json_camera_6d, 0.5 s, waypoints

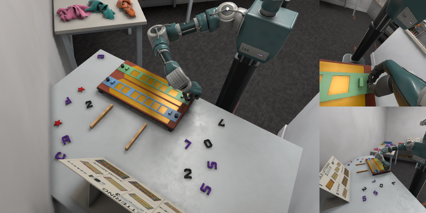R 144 -43 1131, -7 61 79, 88 -33 33, 8, tips 16 35 124, 24 59 125, 6 57 125, -10 43 56, -22 42 51. Base. Camera 886, 6 -60 -79
{"arm": {"position": [0.144, -0.043, 1.131], "rotation": [-0.466, -0.722, 0.511, 0.882, -0.334, 0.333], "gripper": 0.008, "thumb": [0.016, 0.035, 0.124], "index": [0.024, 0.059, 0.125], "middle": [0.006, 0.057, 0.125], "ring": [-0.010, 0.043, 0.056], "little": [-0.022, 0.042, 0.051]}, "base": [0.000, 0.000, 0.000]}

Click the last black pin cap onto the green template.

{"arm": {"position": [0.144, -0.044, 1.131], "rotation": [-0.467, -0.721, 0.512, 0.882, -0.335, 0.333], "gripper": 0.014, "thumb": [0.016, 0.032, 0.125], "index": [0.024, 0.062, 0.125], "middle": [0.006, 0.061, 0.125], "ring": [-0.010, 0.043, 0.056], "little": [-0.021, 0.041, 0.052]}, "base": [0.000, 0.000, 0.000]}
